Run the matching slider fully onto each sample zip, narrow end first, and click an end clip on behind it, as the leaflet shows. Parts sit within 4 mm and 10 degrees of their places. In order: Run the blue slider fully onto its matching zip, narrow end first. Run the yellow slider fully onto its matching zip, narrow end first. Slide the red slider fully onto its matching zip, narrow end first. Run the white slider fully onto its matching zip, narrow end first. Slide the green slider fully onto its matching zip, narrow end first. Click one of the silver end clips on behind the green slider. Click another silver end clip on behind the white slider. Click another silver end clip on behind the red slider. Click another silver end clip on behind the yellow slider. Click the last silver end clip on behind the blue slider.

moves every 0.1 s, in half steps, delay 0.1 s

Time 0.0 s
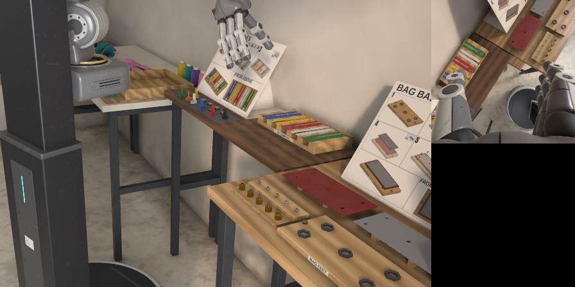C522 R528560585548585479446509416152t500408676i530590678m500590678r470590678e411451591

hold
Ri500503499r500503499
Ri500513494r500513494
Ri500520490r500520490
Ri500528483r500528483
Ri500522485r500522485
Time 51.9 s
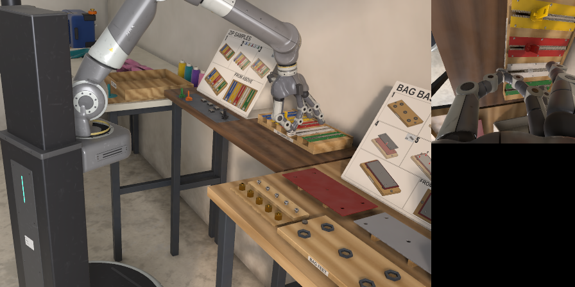C522 R566622609518598509587479544000t500490674i530595676m500508678r470595677e462518597

R509500506
R511500506
R513498507
R511498504
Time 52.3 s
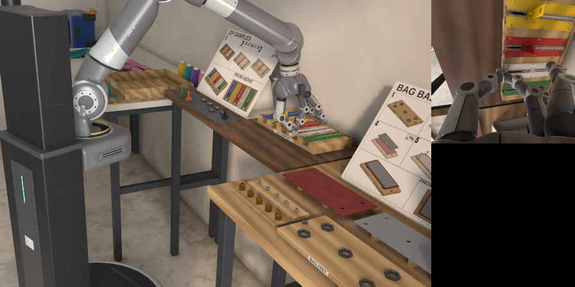C522 R568623610518598509588480544000t500490675i530595676m500508678r470595677e463520598

R507498504
R509498504
R509498506
R507498504
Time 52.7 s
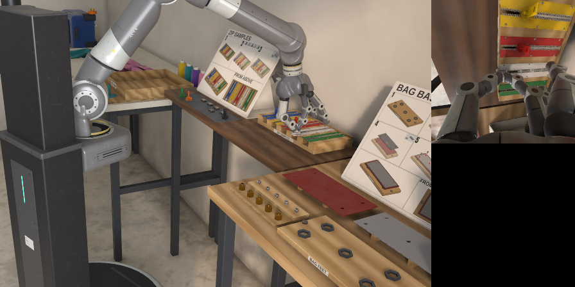C522 R570623611518598509587480544000t500490675i530595676m500508678r470595677e465521598

hold
hold
hold
R507498506
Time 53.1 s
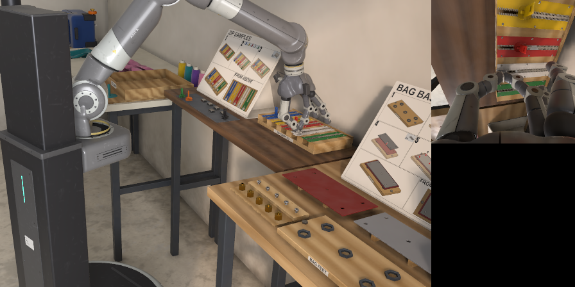C522 R571623611518598509587479544000t500490675i530595676m500508678r470595677e466521599

R518498510
R527500516
R533500517
R530500514
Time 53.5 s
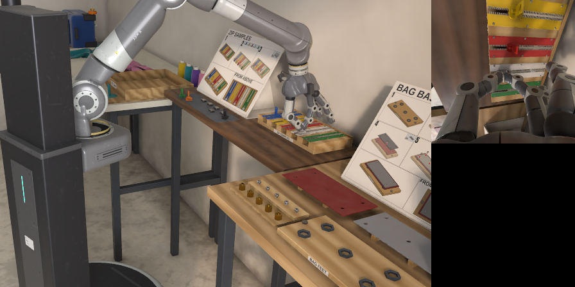C522 R576623614518598509588480544000t500490675i530595676m500508678r470595677e469524600

R522500513
R511498506
hold
hold
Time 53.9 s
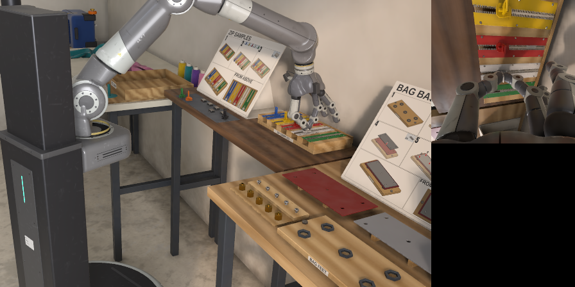C522 R580623616518598509588480544000t500489675i530595676m500508678r470595677e473527601

R498500500507500485500t500509496m500481490
R495500497513500474500t500499500m500499500
R496500499510502480500t500499500m500502500
R498500500t500498500m500503500
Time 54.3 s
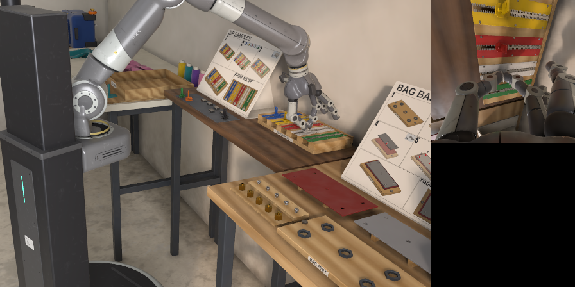C522 R579622615529595515585467542000t500488675i530595676m500509679r470595677e468523598

Rt500497500m500503499
Rt500492500i500508496m500509499r500509496
Rt500490501i500517491r500517491
Rt500489501i500517491m500506500r500521487
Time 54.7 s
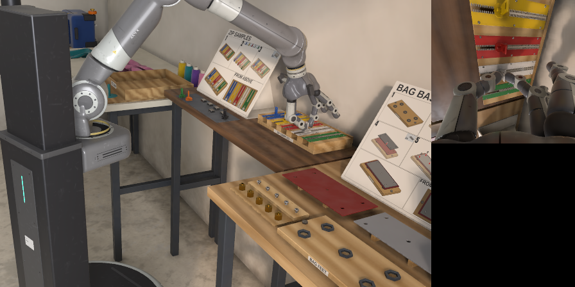C522 R579622616531594515584466541008t500484675i530599674m500515678r470599675e466522598

R500498500t500495501i500516489r500518488
R500480500t500500501i500514489r500514489
R497464504t500502500i500511491
R480454520500508500500r500505495
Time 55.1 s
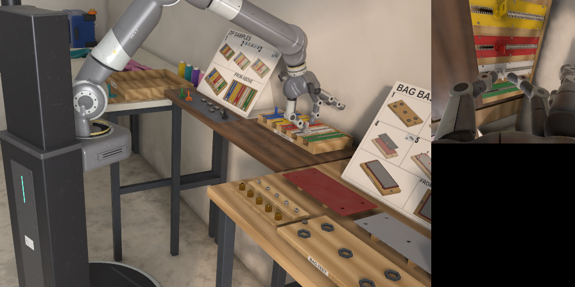C522 R579620616531594515584466541018t500477676i530619661m500519678r470620661e466521598

R461456543500520502500i500504497r500503497
R439472569497536504500
R424490584497546504500
R421498588499552504500
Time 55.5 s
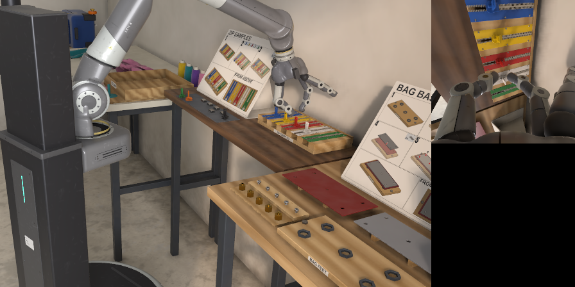C522 R569612627532594509591467524016t500479676i530625657m500519678r470624657e457516603

R424498582499556506500
R426498581499560506500
R428498581499564506500e472502545
R426498583499568506500
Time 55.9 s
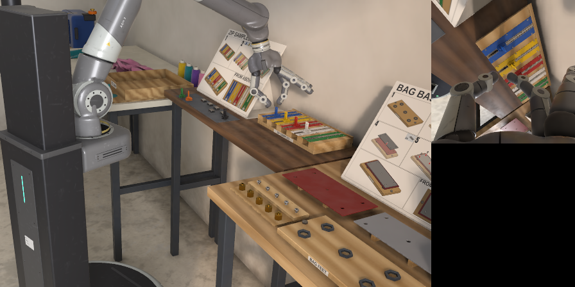C522 R552612644530595496594470482016t500479676i530625657m500519678r470624657e446513613

R423500588500574508500
R417500595503582507500
R415500597503588507500
R415498597505590507500
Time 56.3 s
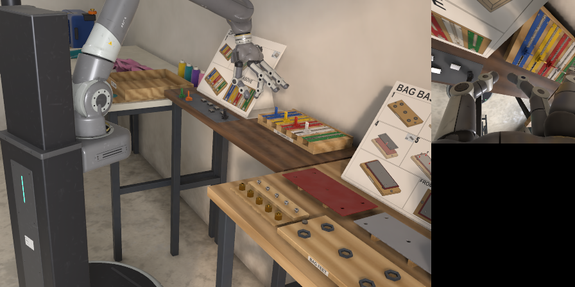C522 R535611663519597483569475432016t500479676i530625657m500519678r470624657e441515624

R415500597505590505500
R413500595505590503500
R413500595507588504500
R413500595508586502500
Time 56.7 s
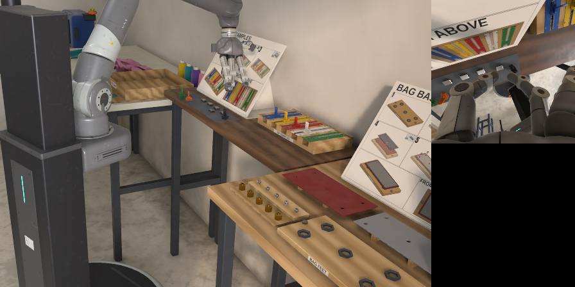C522 R515611684503598480510480402016t500479676i530625657m500519678r470624657e438521637

R413500595506584501500
R414500593506580501500
R414498593506574499500
R414500591505570497500
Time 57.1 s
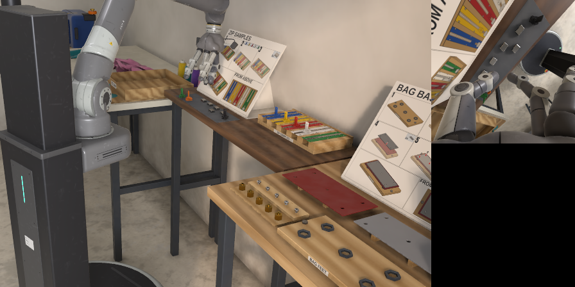C522 R496611704493599487450485415016t500479676i530625657m500519678r470624657e432525645

R414508593505562497500
R419518586505554497500
R435526568502540498500
R451532549502528498500e465524532
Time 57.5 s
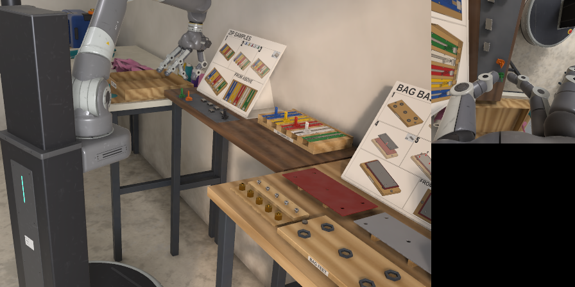C522 R478613724491599493417489445016t500479676i530625657m500519678r470624657e423528653

R471532531502514498500e465522530
R485526515502504500500e473520523
R497520505e485514515
R500514500502500500500e490508508
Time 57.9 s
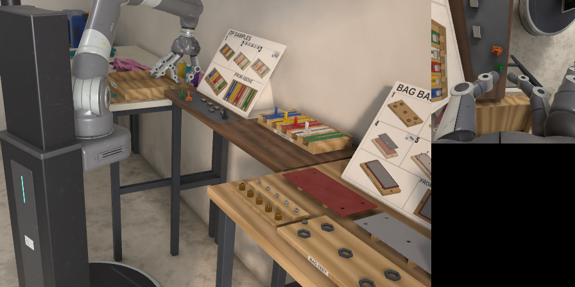C522 R472619730491599495412489453016t500479676i530625657m500519678r470624657e416533659

R500506500
hold
hold
hold
R500516502500484500500
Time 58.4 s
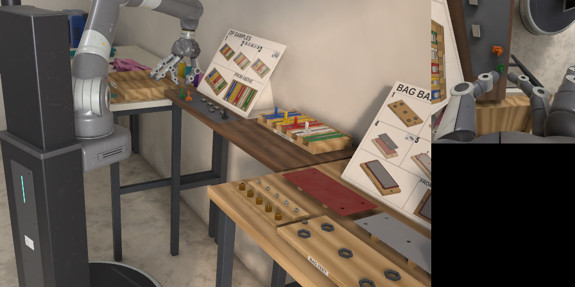C522 R472621730491599495412490453016t500479676i530625657m500519678r470624657e415534660

R497532504500472500500
R499538504500476500500
R500530502500486500500t500504500m500496500
R500520500500494500500t500505500
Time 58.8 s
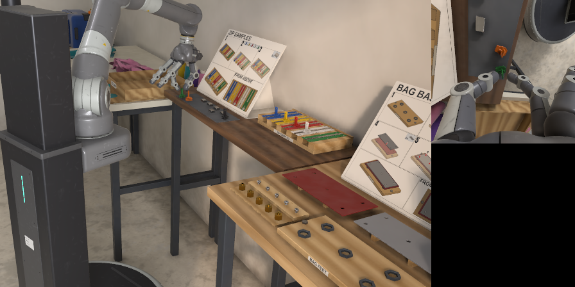C522 R472627731492599494421489440016t500479676i530625657m500519678r470624657e415536661

R500512500m500495500
R500506500t500505500m500495500
Rt500505500m500495500
Rt500505500m500495500
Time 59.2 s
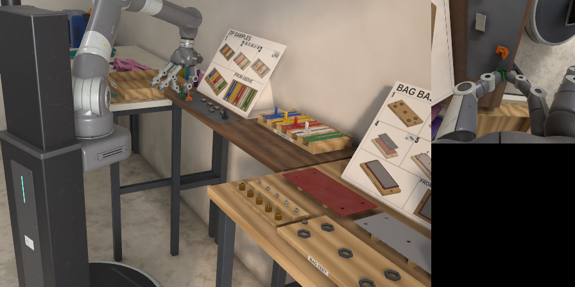C522 R472630731491599493422489439005t500484676i530625657m500513678r470624657e415537662

Rt500505500m500495500
Rt500505500m500499500
Rt500507497i500498502m500488495r500498502
Rt500515492i500495505m500476487r500494505
Rt500521488i500491507m500466479r500493506
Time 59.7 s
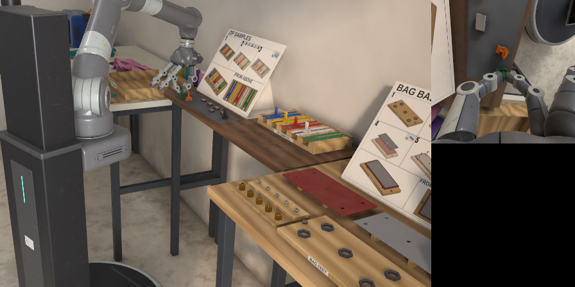C522 R472629731492599494421489439000t500488676i530625657m500511679r470624657e415537662

Rt500520489i500491507m500467480r500492506
Ri500492506m500466480r500492506
Ri500492505r500492506
Ri500492505r500492505
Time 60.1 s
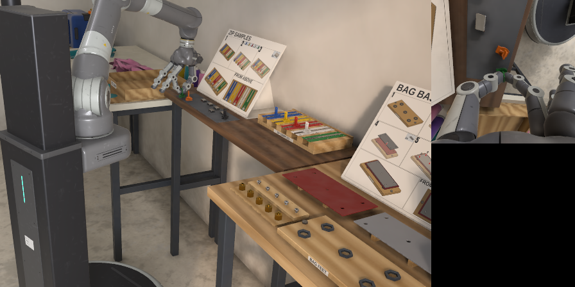C522 R472629731492599494421489439000t500490675i530615665m500510678r470615664e415537662

R500496500i500492505r500492505
R500482500i500492505r500492505
R502464498i500492505r500492505
R506444489i500492504r500492504
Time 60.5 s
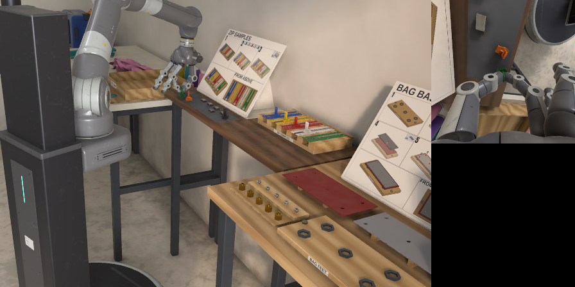C522 R472628731492599493421489439000t500490675i530605671m500509678r470606670e415536662

R517438475i500494503r500493504
R536456444500502500500i500496502r500494503
R556484416i500496502
R565498401498502502500
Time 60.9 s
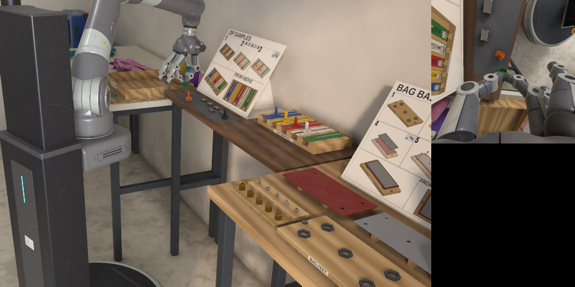C522 R476617724492600494421490439000t500490675i530597675m500509678r470597675e416531656

R566500397498504502500
R566500397
R566498397500504500500
R568498398498504500500
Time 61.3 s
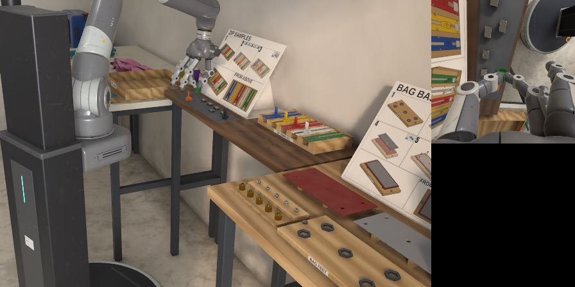C522 R490617702491599494420489441000t500490675i530595677m500509678r470595676e421524648

R568500398498504502500
R568500398498504500500
R568500396498506500500
R566498397
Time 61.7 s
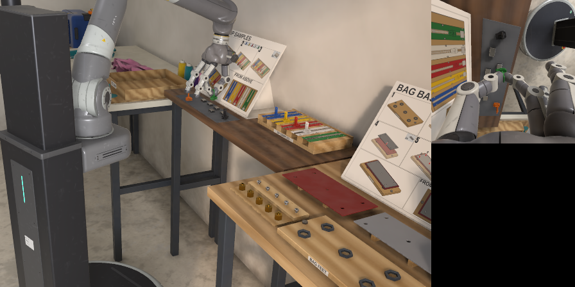C522 R506617679491599494418489444000t500490675i530595677m500509678r470595676e427520641

R568498398500504500500
R568500398500506500500
R568500398498506500500
R568500398498504500500
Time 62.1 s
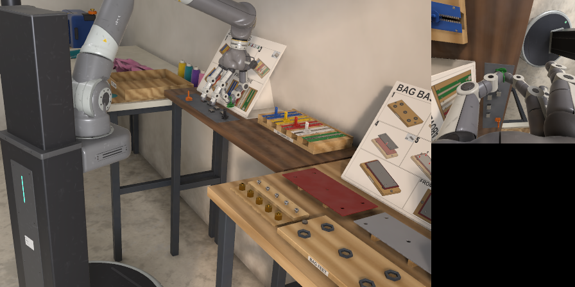C522 R521616657490599494416488447000t500490675i530595677m500509678r470595676e436520637

R566500397500504500500
R566500397500506500500
R568500398
R568500398498504500500
